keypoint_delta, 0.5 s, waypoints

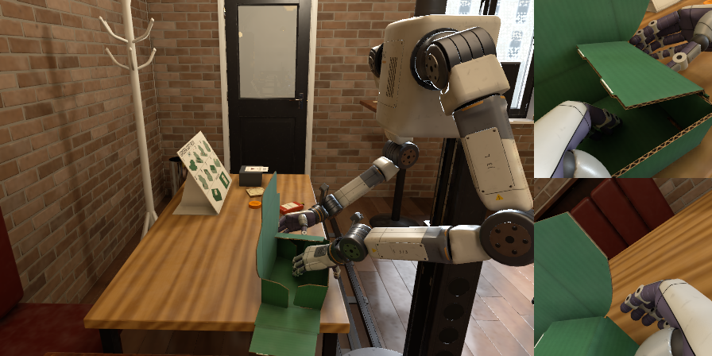R 67 546 1010, -31 25 -92, -95 0 31, 84, tips 14 -3 125, 21 96 126, 4 95 125, -12 95 122, -27 93 108. L 149 592 880, 11 91 40, 93 5 -37, 96, tips 16 7 123, 21 -106 124, 4 -107 125, -13 -107 122, -29 -104 102. Base. Camera 1413, 0 33 95, 100 0 0

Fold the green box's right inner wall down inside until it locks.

R503501486442499517542499487t503535499i500479500m501486500r500492500l499496501 L495528499526481495535511493t500500500i500501501m500500500r489526504l500500500 B500500500
